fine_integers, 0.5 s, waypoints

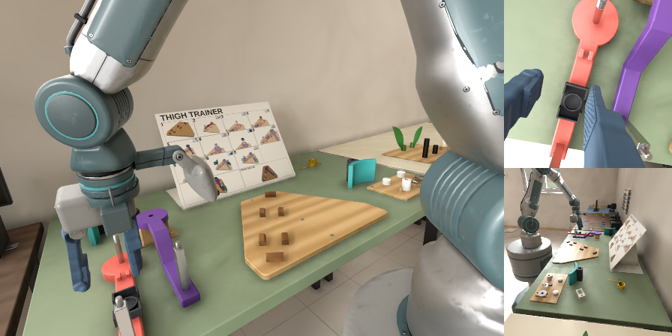R 261 411 71, 20 5 -98, 23 -97 -1, 54. Base. Camera -128 305 321, 93 -24 -29, -27 -96 -7
26089,41146,7059,-30740,-3587,-3260,5399,0,0,0

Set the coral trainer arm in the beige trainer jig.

25856,40352,1982,-30742,-3645,-3317,4600,11,26,1
